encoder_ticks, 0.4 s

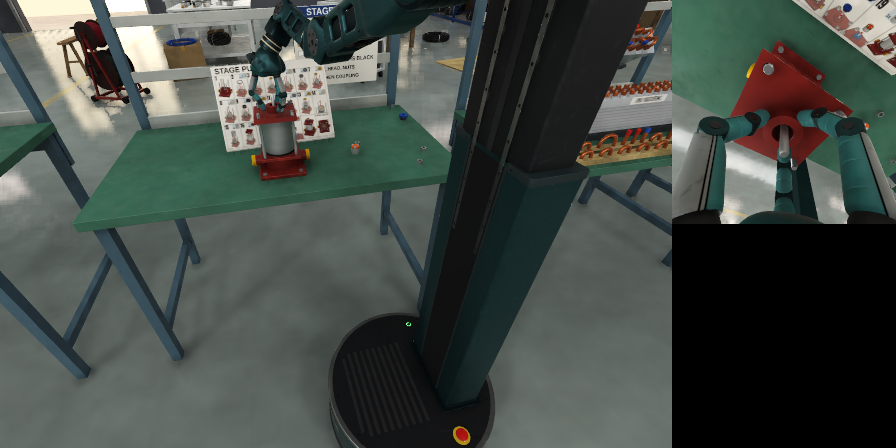R joints 77 62 41 39 -91 107, 289 -569 989, 1 -1 -100, -100 -1 -1, 41, tips 0 -28 152, 23 13 151, -27 16 152. Torso joints 696. Base. Camera 327 488 1328, -16 -77 -62, -97 23 -3
2919,2748,2513,2495,1018,3267,41,0,-28,152,23,13,151,-27,16,152,696,0,0,2048

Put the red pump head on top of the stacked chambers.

2923,2756,2497,2496,1021,3262,25,-1,-2,139,-1,16,142,2,-14,129,696,0,0,2048
